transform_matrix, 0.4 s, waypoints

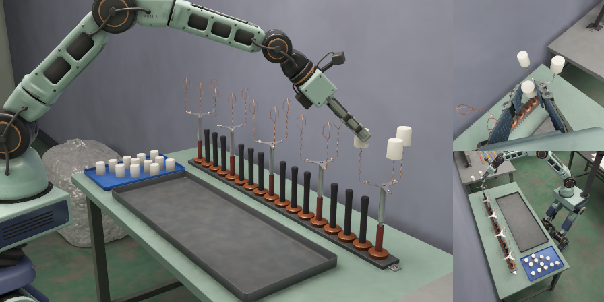R 601 -553 329, 50 -49 -71, -70 -72 0, 32. Base. Camera -505 -1156 696, 70 64 -32, 67 -74 -2
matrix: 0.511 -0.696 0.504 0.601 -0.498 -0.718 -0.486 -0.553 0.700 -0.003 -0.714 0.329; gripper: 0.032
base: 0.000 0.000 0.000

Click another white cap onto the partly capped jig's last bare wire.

matrix: 0.523 -0.683 0.510 0.600 -0.485 -0.731 -0.480 -0.552 0.701 0.003 -0.713 0.325; gripper: 0.046
